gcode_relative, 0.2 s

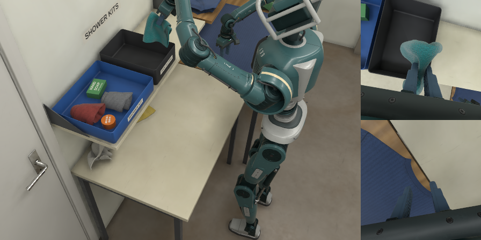R 389 -331 938, -1 1 -100, 33 94 1, 34. L 560 59 1345, 44 -1 -90, 1 -100 1, 13. Base. Camera -87 1227 2255, 28 -59 -76, -91 -42 -1

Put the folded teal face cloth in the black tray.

T2 G91 G1 X27.4 Y1.0 Z-17.6 A-1.1 B3.2 C0.0 S9.9
